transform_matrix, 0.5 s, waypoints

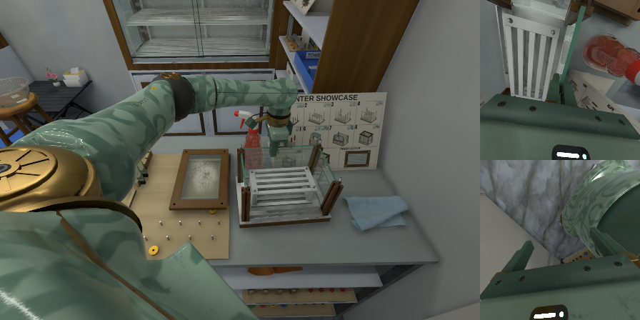R -9 -254 641, 1 0 -100, -32 95 -1, 110. L 546 345 1027, -1 0 -100, 66 75 -1, 5. Base. Camera 87 57 1518, 51 49 -71, 69 -72 0
right matrix: -0.947 -0.322 0.010 -0.009 -0.322 0.947 -0.003 -0.254 -0.009 -0.006 -1.000 0.641; gripper: 0.110
left matrix: -0.748 0.664 -0.005 0.546 0.664 0.748 -0.002 0.345 0.002 -0.005 -1.000 1.027; gripper: 0.005
base: 0.000 0.000 0.000

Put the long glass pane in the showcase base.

right matrix: -0.947 -0.322 0.011 -0.009 -0.322 0.947 -0.003 -0.254 -0.010 -0.006 -1.000 0.641
left matrix: -0.746 0.666 -0.002 0.546 0.666 0.746 -0.006 0.344 -0.003 -0.006 -1.000 1.017; gripper: 0.000
base: 0.000 0.000 0.001
